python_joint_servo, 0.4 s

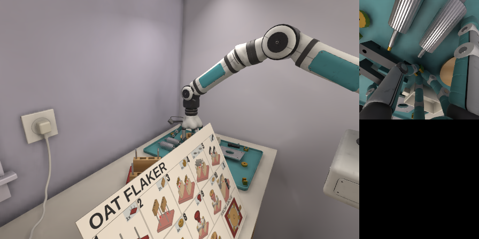R joints -2 59 69 1 57 100, 699 33 804, -10 2 -99, -15 -99 0, 10, tips 0 -13 147, 110 -36 132, 7 11 147, -8 11 147, -109 -35 133. Torso joints 661. Base. Camera 166 722 1259, 62 -70 -36, -73 -68 4
arm.servo_j([-0.043, 1.029, 1.212, 0.025, 1.001, 1.752])
arm.gripper.move(0.010)
arm.move_thumb(0.000, -0.013, 0.147)
arm.move_index(0.110, -0.036, 0.132)
arm.move_middle(0.007, 0.011, 0.147)
arm.move_ring(-0.008, 0.011, 0.147)
arm.move_little(-0.109, -0.035, 0.133)
torso.move(0.661)
base.move(0.000, 0.000, 0.000)

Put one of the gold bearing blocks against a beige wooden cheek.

arm.servo_j([-0.045, 1.011, 1.217, 0.023, 1.016, 1.747])
arm.gripper.move(0.000)
arm.move_thumb(0.000, -0.009, 0.145)
arm.move_index(0.102, -0.034, 0.138)
arm.move_middle(0.005, 0.007, 0.145)
arm.move_ring(-0.006, 0.008, 0.145)
arm.move_little(-0.104, -0.034, 0.136)
